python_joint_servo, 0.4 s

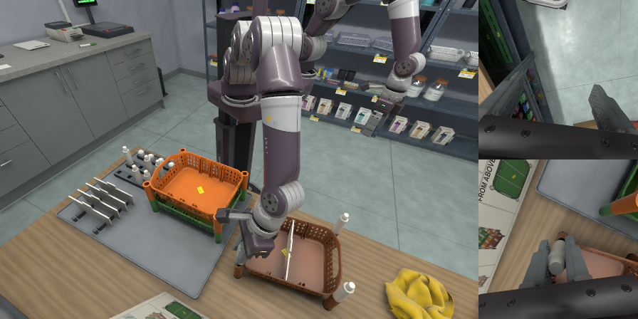R joints 32 52 12 83 -32 36 -64, 414 -496 149, -16 -27 -95, -85 53 -1, 22. L joints -5 18 26 102 0 34 5, 424 158 252, 0 0 -100, 0 100 0, 94. Torso joints 836. Base. Camera 567 -671 680, -52 51 -68, 67 74 5
right.servo_j([0.567, 0.914, 0.214, 1.447, -0.557, 0.627, -1.117])
right.gripper.move(0.022)
left.servo_j([-0.083, 0.310, 0.452, 1.783, -0.002, 0.597, 0.084])
left.gripper.move(0.094)
torso.move(0.836)
base.move(0.000, 0.000, 0.000)

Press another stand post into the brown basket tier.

right.servo_j([0.575, 0.932, 0.222, 1.437, -0.572, 0.612, -1.108])
right.gripper.move(0.000)
